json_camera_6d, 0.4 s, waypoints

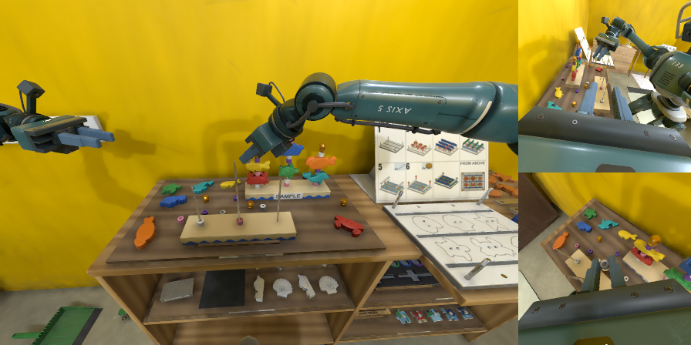R -28 -41 433, -59 41 70, 53 -45 71, 17. L -356 -75 389, 99 16 3, -6 52 -85, 27. Base. Camera 409, 0 -86 -52
{"right": {"position": [-0.028, -0.041, 0.433], "rotation": [-0.608, -0.792, -0.047, 0.534, -0.453, 0.714], "gripper": 0.017}, "left": {"position": [-0.356, -0.075, 0.389], "rotation": [0.152, -0.840, -0.520, -0.056, 0.518, -0.853], "gripper": 0.027}, "base": [0.000, 0.000, 0.000]}

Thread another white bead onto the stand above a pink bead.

{"right": {"position": [-0.060, -0.057, 0.380], "rotation": [-0.482, -0.876, 0.037, 0.716, -0.368, 0.593], "gripper": 0.014}, "left": {"position": [-0.356, -0.074, 0.389], "rotation": [0.152, -0.840, -0.521, -0.056, 0.519, -0.853], "gripper": 0.027}, "base": [0.000, 0.000, 0.000]}
